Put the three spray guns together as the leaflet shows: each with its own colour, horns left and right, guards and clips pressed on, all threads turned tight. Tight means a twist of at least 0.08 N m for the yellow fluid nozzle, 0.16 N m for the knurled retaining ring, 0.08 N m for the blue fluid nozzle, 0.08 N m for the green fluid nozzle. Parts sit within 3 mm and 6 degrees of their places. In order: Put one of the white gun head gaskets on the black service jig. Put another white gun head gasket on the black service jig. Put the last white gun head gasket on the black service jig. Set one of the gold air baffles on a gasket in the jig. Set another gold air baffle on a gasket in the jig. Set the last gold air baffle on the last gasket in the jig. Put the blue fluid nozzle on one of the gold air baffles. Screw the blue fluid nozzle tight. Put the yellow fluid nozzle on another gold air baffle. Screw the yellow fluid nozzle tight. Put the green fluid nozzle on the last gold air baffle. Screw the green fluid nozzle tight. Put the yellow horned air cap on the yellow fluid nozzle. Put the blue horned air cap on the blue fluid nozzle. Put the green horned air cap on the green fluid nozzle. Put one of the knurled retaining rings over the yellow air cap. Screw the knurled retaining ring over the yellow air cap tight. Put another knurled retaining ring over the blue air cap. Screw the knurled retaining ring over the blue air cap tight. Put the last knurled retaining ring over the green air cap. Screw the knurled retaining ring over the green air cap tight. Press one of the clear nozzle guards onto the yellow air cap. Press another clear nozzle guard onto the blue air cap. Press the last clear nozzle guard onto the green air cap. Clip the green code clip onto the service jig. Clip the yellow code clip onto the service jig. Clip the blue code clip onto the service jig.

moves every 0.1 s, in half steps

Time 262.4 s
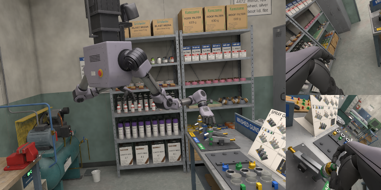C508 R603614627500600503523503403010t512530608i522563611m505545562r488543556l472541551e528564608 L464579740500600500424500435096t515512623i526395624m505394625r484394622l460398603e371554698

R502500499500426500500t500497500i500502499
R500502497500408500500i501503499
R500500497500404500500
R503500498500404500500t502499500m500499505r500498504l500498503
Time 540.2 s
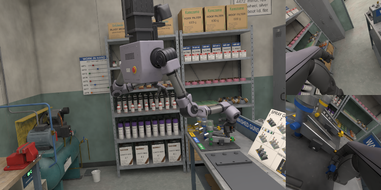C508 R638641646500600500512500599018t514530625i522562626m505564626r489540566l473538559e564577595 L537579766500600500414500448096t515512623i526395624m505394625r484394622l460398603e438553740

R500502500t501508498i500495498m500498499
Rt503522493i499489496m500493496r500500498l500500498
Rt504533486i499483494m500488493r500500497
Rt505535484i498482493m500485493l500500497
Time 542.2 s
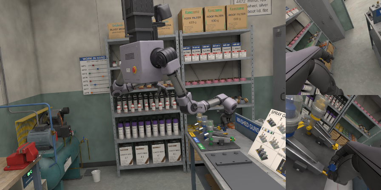C508 R639630662500600500505500600015t514532624i522562626m505563625r488543556l472540551e566575607 L537579766500600500414500448096t515512623i526395624m505394625r484394622l460398603e438553740

R500502500500502500500
R499502498500508500500
R498502497500512503500
R498504497498508501500
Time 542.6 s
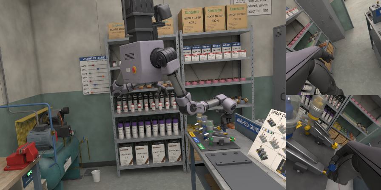C508 R638630661499600500511500599015t514532624i522562626m505563625r488543556l472540551e565575607 L537579766500600500414500448096t515512623i526395624m505394625r484394622l460398603e438553740

R500508497500504500500
R499510498
R499512498
R500512500
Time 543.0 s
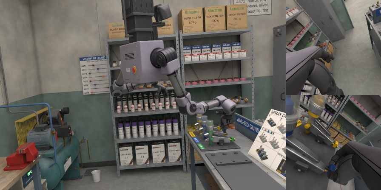C508 R638633661500600500512500599015t514532624i522562626m505563625r488543556l472540551e565576607 L537579766500600500414500448096t515512623i526395624m505394625r484394622l460398603e438553740

R501510502
R500510500
R500510500
R500510500
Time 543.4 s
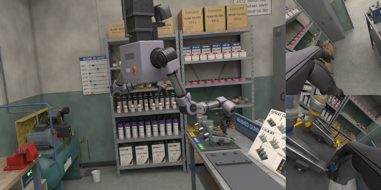C508 R638635661500600500512500599015t514532624i522562626m505563625r488543556l472540551e565575607 L537579766500600500414500448096t515512623i526395624m505394625r484394622l460398603e438553740

R502512499
R502512499
R500510500
R499510498
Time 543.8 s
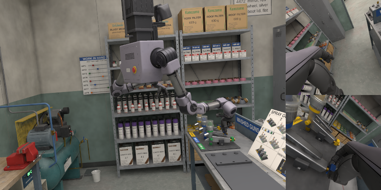C508 R639637661500600500512500599015t514532624i522562626m505562625r488543556l472540551e566575607 L537579766500600500414500448096t515512623i526395624m505394625r484394622l460398603e438553740

R496514498t505526490i499484494m500488495
R496518498t505529488i499482493m500487494
R496522498t506533486i498481493m500486494
R495526497t505533485
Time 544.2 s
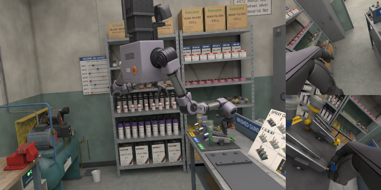C508 R639637661500600501512499599014t514532624i522561625m505561624r488543556l472540551e566575607 L537579766500600500414500448096t515512623i526395624m505394625r484394622l460398603e438553740

R493530498
R497500500500500500500m500487494
R496500498
R496504501
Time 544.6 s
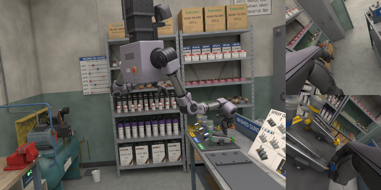C508 R639637661500600501512499599014t515533624i522562626m505561624r488543556l472540551e566575607 L537579766500600500414500448096t515512623i526395624m505394625r484394622l460398603e438553740

R496502501498500501500
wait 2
R494502499t503525490i499485494m500490495
Rt501509498i500495499m500496499
Rt500499500i500501500m500501500
hold
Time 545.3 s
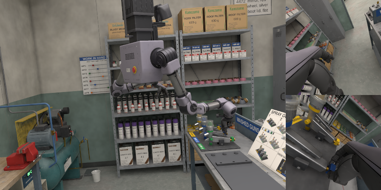C508 R639637661500600500512500599016t514532624i522563626m505563625r488543556l472540551e565575607 L537579766500600500414500448096t515512623i526395624m505394625r484394622l460398603e438553740

R494502499
R494498499t500499500i500501500m500500499
R494492499t500497500i500502500m500502500
R497484500t501493499i501507499m500506499r500499503l500499502
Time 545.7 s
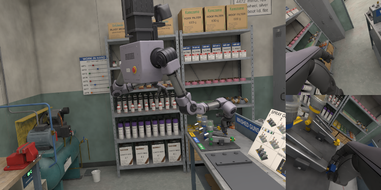C508 R639636661500600500512500599021t514530624i522565626m505566625r488543556l472540551e565575607 L537579766500600500414500448096t515512623i526395624m505394625r484394622l460398603e438553740

R499468498t501491500i501509499m500510499r500497506l500499504
R500452500t500490500i501510499m500513500r500497506l500499505
R500430500498508501500t500489501i501510500m500512501r500498506l500499505
R498412501498518501500t500489500i501510500m500510501r500499505l500499504
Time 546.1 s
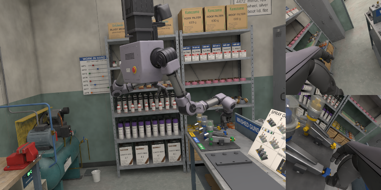C508 R638626661500600500514500599044t515518624i523576625m505579625r489540562l473539556e564576606 L537579766500600500414500448096t515512623i526395624m505394625r484394622l460398603e438553740

R497398500500526500500t500490500i501509500m500508500l500499503
R496396501501532502500m500504500r500500502l500499502
R496392501501536502500m500501500
R497390502500536500500
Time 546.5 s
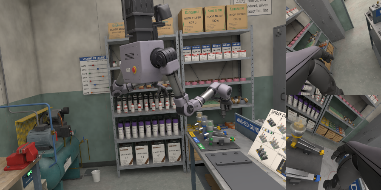C508 R638602661500600501537500593061t515509624i524585625m505586625r489540566l473538559e560577609 L537579766500600500414500448096t515512623i526395624m505394625r484394622l460398603e438553740

R497394500498534501500
R497402500498532501500
R498418501500528500500
R500438503500522500500
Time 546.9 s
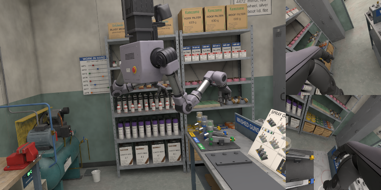C508 R637581661500600501558499581062t515509624i524585625m505585625r489540566l473537559e560575618 L537579766500600500414500448096t515512623i526395624m505394625r484394622l460398603e438553740

R500468500498512501500
R500488500
hold
hold
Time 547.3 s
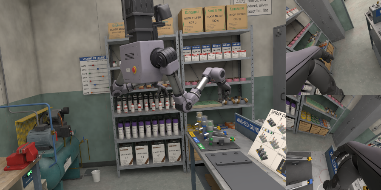C508 R637577661500600500563500578062t515509624i524585625m505585625r489540566l473537559e561573621 L537579766500600500414500448096t515512623i526395624m505394625r484394622l460398603e438553740

hold
hold
hold
hold
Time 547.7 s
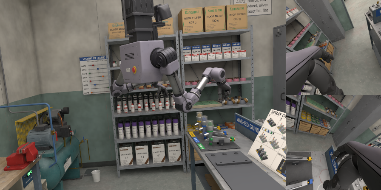C508 R637577661500600500563500578062t515509624i524585625m505585625r489540566l473537559e561573622 L537579766500600500414500448096t515512623i526395624m505394625r484394622l460398603e438553740

hold
hold
hold
hold
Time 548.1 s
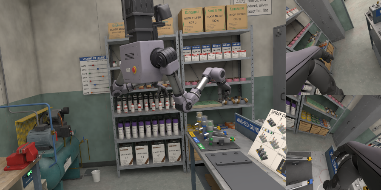C508 R637577661500600500563500578062t515509624i524585625m505585625r489540566l473537559e561573622 L537579766500600500414500448096t515512623i526395624m505394625r484394622l460398603e438553740

done
